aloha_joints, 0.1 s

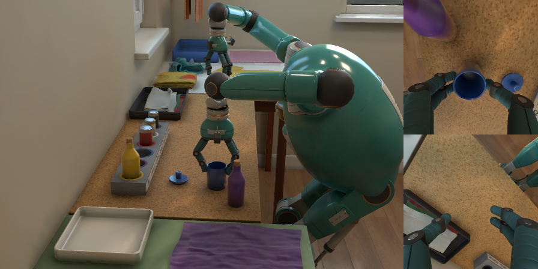R joints 127 81 -63 121 116 -102 -65, 412 -195 156, 0 0 -100, -75 66 0, 71, tips 0 -45 146, 12 43 147, -12 43 147. L joints 106 131 -75 129 -71 81 28, 335 441 60, 1 0 -100, 100 7 1, 47, tips 0 32 145, 12 -33 146, -12 -32 146. Torso joints 319. Base. Camera 189 1698 663, 14 -92 -37, -99 -15 0
[1.852, 2.279, -1.310, 2.249, -1.242, 1.419, 0.489, 0.38, 0.000, 0.032, 0.145, 0.012, -0.033, 0.146, -0.012, -0.032, 0.146, 2.223, 1.407, -1.106, 2.115, 2.019, -1.779, -1.138, 0.56, 0.000, -0.045, 0.146, 0.012, 0.043, 0.147, -0.012, 0.043, 0.147, 0.319, 0.000, 0.000, 0.000]

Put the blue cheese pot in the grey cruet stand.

[1.907, 2.277, -1.316, 2.239, -1.232, 1.469, 0.492, 0.26, 0.000, 0.012, 0.139, 0.012, -0.016, 0.143, -0.012, -0.016, 0.143, 2.221, 1.407, -1.107, 2.116, 2.017, -1.777, -1.138, 0.56, 0.000, -0.045, 0.146, 0.012, 0.043, 0.147, -0.012, 0.044, 0.147, 0.320, 0.000, 0.000, 0.000]
